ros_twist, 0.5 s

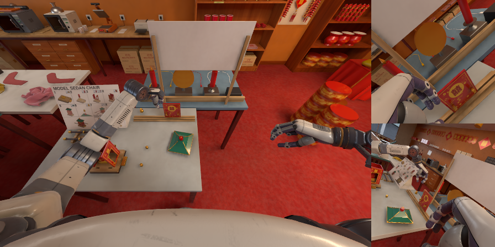R 370 -351 1118, 11 47 -88, 64 64 42, 23, tips 14 28 125, 24 66 126, 6 66 125, -10 40 66, -21 39 59. L 669 156 1029, 8 -8 -99, -98 19 -9, 23, tips 15 -28 124, 24 -66 125, 6 -66 126, -10 -40 66, -21 -39 60. Base. Head 0 51. Camera 126 0 1526, 63 0 -78, 0 -100 0

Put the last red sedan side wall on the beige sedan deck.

right_twist: {linear: {x: 0.000, y: 0.000, z: 0.000}, angular: {x: 0.00, y: 0.00, z: 0.00}}
right_gripper: {position: 0.024}
right_thumb: {thumb_x: 0.000, thumb_y: 0.000, thumb_z: 0.000}
right_index: {index_x: 0.000, index_y: 0.000, index_z: 0.000}
right_middle: {middle_x: 0.000, middle_y: 0.000, middle_z: 0.000}
right_ring: {ring_x: 0.000, ring_y: 0.000, ring_z: 0.000}
right_little: {little_x: 0.000, little_y: 0.000, little_z: 0.000}
left_twist: {linear: {x: 0.144, y: -0.095, z: -0.067}, angular: {x: 0.12, y: 0.14, z: 0.32}}
left_gripper: {position: 0.024}
left_thumb: {thumb_x: 0.000, thumb_y: 0.000, thumb_z: 0.000}
left_index: {index_x: 0.000, index_y: 0.000, index_z: 0.000}
left_middle: {middle_x: 0.000, middle_y: 0.000, middle_z: 0.000}
left_ring: {ring_x: 0.000, ring_y: 0.000, ring_z: 0.000}
left_little: {little_x: 0.000, little_y: 0.000, little_z: 0.000}
cmd_vel: {linear: {x: 0.000, y: 0.000}, angular: {z: 0.000}}
head: {pan: 0.00, tilt: 0.00}
